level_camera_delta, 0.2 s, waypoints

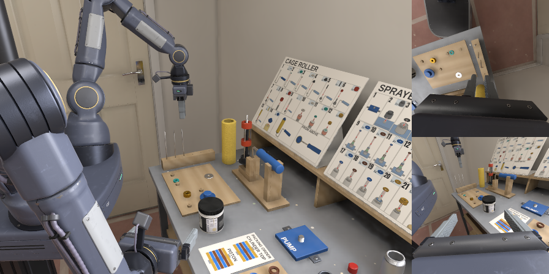R -99 470 561, 24 26 94, 97 0 -25, 110. L -102 406 1145, 0 100 0, 2 0 100, 18. Base. Camera 1424, -1 40 92, 100 3 0

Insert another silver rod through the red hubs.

R500500500 L490519504500500500500 B500500500
